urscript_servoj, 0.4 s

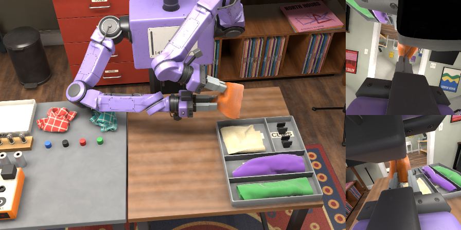R joints 53 32 118 110 -57 -26 -45, 450 117 169, 10 99 2, 100 -10 0, 25. L joints 150 -11 40 90 -6 -139 8, 452 141 245, 9 90 -42, -99 10 0, 4. Torso joints 617. Base. Camera 1461 -80 1177, -69 4 -72, 8 100 -2
servoj([0.9234, 0.5648, 2.0521, 1.9203, -0.9979, -0.4501, -0.7781]) # right
rq_move(186) # right
servoj([2.6214, -0.1999, 0.6996, 1.5683, -0.1031, -2.4196, 0.1455]) # left
rq_move(245) # left
set_torso([0.617])
set_base([0.000, 0.000, 0.0000])

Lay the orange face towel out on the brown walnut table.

servoj([0.9250, 0.5639, 2.0521, 1.9187, -0.9950, -0.4532, -0.7788]) # right
rq_move(211) # right
set_base([0.000, 0.000, -0.0001])
